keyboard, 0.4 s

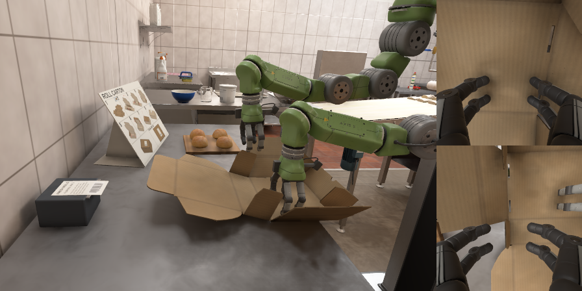R 129 305 892, 10 99 1, 11 0 -99, 57, tips 18 -36 136, 18 36 137, -18 36 136, -18 -37 137. L 213 410 702, -1 100 0, 13 0 -99, 66, tips 19 41 142, 18 -41 143, -18 -41 143, -18 41 143. Base. Camera 404, 2 33 95, 100 -5 0

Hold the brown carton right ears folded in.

R> f24 s2 x1 L> z5 index 0 -1 0
